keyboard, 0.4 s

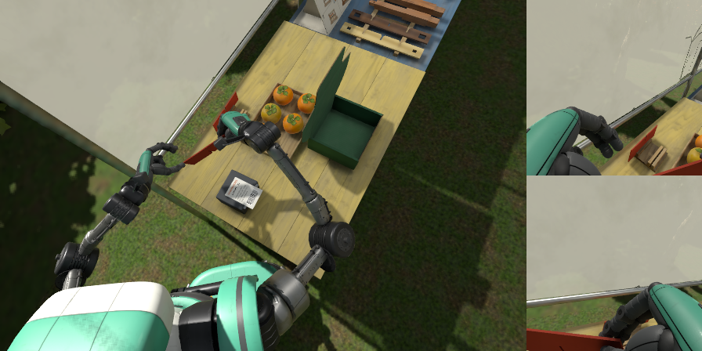R -193 738 388, -46 89 -3, -35 -16 92, 0, tips 15 39 124, 24 51 126, 7 52 125, -10 43 56, -22 41 51. L -328 725 321, 58 69 43, 50 11 -86, 40, tips 15 -19 124, 23 -75 125, 7 -75 125, -10 -40 66, -21 -39 60. Base. Camera 1809, -9 94 33, 100 10 0

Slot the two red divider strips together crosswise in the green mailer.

L> d13 f14 w8 j2
